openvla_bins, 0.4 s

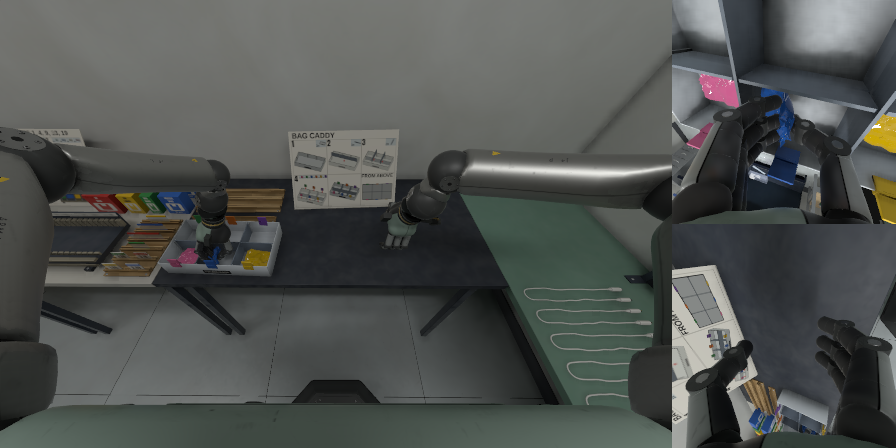R 162 16 684, -10 27 96, 0 96 -28, 75, tips 0 -47 145, 23 46 147, 0 46 147, -23 46 147. L -396 102 737, -29 73 62, 96 22 20, 1, tips 0 11 145, 23 -11 147, 0 -8 146, -23 -10 146. Base. Head 0 49. Camera 1431, 0 -66 -75

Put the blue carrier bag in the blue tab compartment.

128 128 128 128 128 128 152 128 128 128 128 128 128 128 128 128 128 128 128 135 128 128 129 148 113 0 128 128 128 128 128 128 128 128 128 128 128 128 128 128 128 128 128
